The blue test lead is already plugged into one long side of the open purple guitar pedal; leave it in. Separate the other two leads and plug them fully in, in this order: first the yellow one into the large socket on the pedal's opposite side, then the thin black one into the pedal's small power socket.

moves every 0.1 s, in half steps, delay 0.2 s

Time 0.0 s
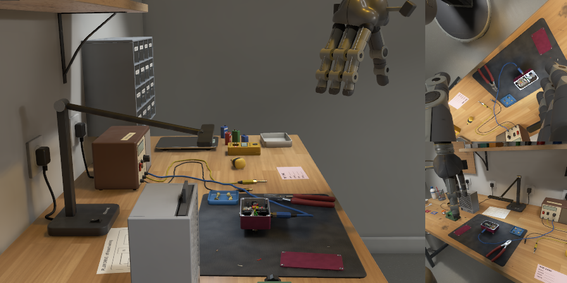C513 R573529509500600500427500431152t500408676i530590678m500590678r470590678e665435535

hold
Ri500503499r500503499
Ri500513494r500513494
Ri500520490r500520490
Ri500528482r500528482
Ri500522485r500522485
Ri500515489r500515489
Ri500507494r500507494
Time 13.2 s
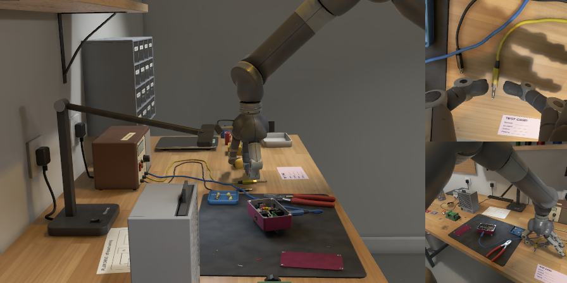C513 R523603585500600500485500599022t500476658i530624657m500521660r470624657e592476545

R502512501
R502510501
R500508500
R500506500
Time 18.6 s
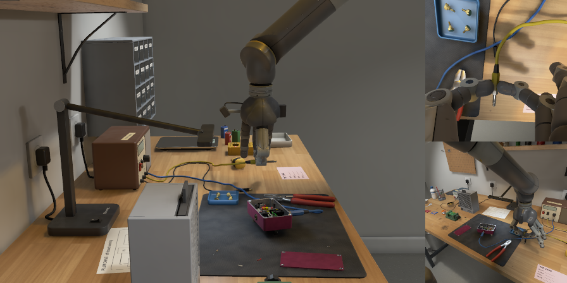C513 R530587561498600509496491600003t500485657i530596676m500511660r470596676e605462527

R519498397518492502500
R510500396518490502500
R503500393520490503500
R496500392521490501500
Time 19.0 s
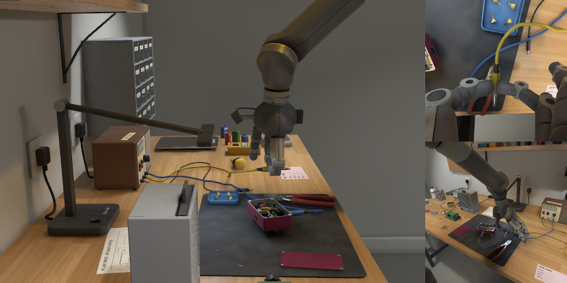C513 R533587538495597522491478597003t500485658i530595676m500511660r470596676e613460510

R495502391521488501500
R492502396520488503500
R485502403518488502500
R474502413515490502500
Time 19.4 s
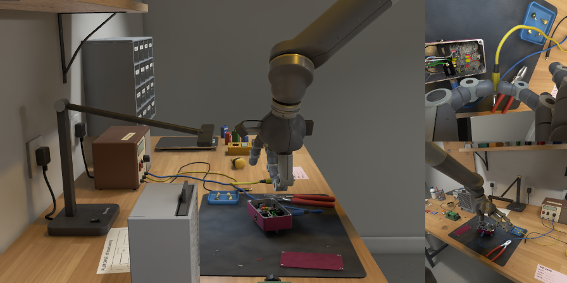C513 R532587518492594534484465592003t500485658i530595676m500511660r470596676e618465492

R457506429511492502500
R442506445509494501500
R434508459
R429512466
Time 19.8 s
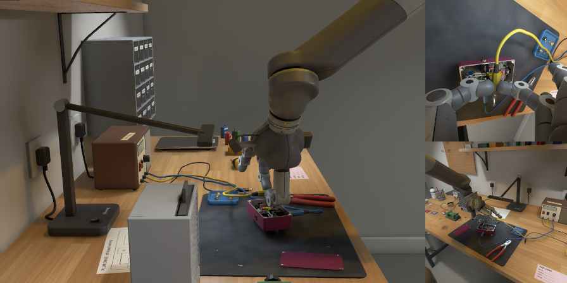C513 R523588502489590543479456587003t500485658i530595676m500511660r470596676e615476481

R437518477
R445524487497498501500
R461530495494498501500
R478532505493498500500
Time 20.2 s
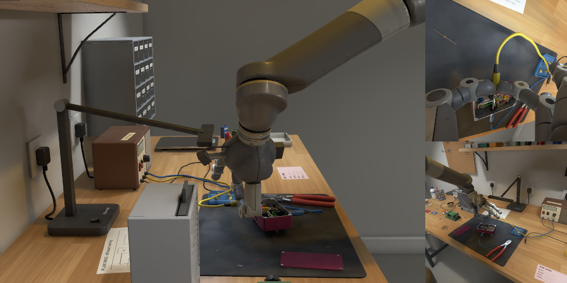C513 R509592496489590543479456587003t500485658i530595676m500511660r470596676e605488481

R491530511493500500500
R500528512493500500500
R504522509
R505512508
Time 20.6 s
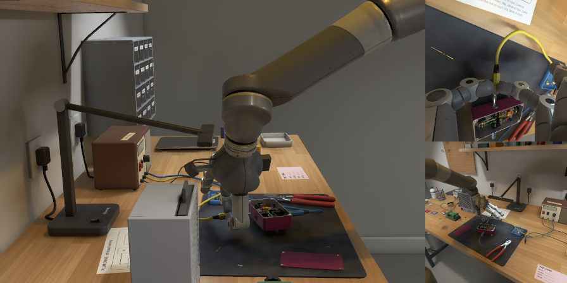C513 R506599497489592539478460589003t500485658i530595676m500511660r470596676e601492483

R504506505498500499500
Ri500499500m500474482r500499501
hold
hold
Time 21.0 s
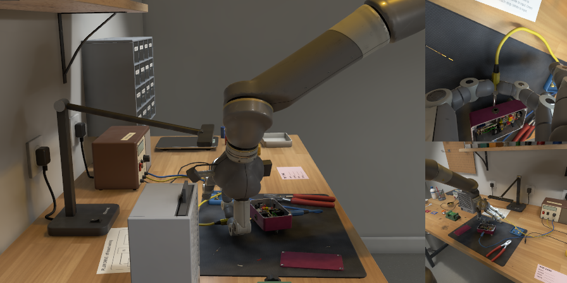C513 R507601499490592538478461589003t500485658i530595676m500511660r470596676e601492484

R503498502502500497500
R507498504501500494500
R508498505500500496500
R510498504
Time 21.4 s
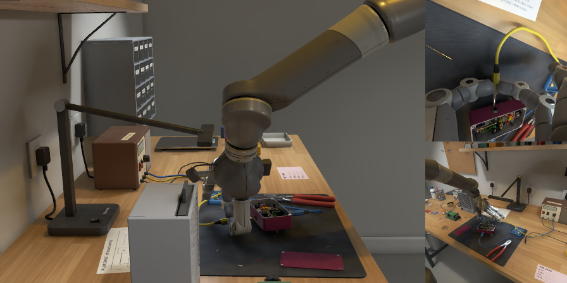C513 R507601499492592538477461589003t500485658i530594676m500511660r470595677e600492484

R511500502497500501500
R511500502494498506500
R508500505487496513500e524458503
R510500504481496519500
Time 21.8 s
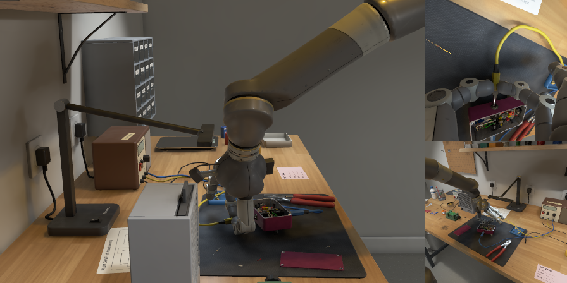C513 R509601499489593535477463590003t500485658i530594676m500511660r470595677e602489485

R508502503477496521500
R506504501477494521500
R507504504480496521500
R508504505482496517500
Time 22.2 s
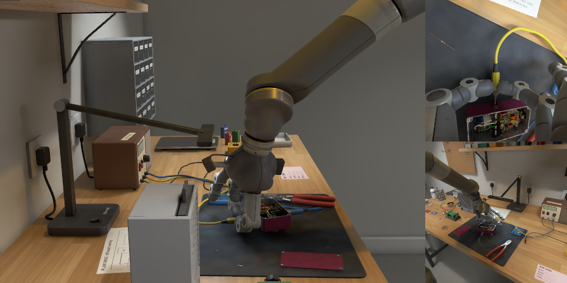C513 R510601500476595521478473594003t500485658i530594676m500511660r470595677e607477489

R508506505488498511500
R510506504493498507500
R510504504
R510506504
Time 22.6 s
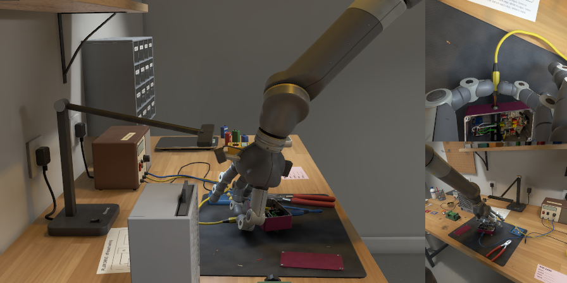C513 R511601500467593512478480596004t500485658i530594676m500511660r470595677e609471494

R510506504
R511506502
R511506505
R511506505
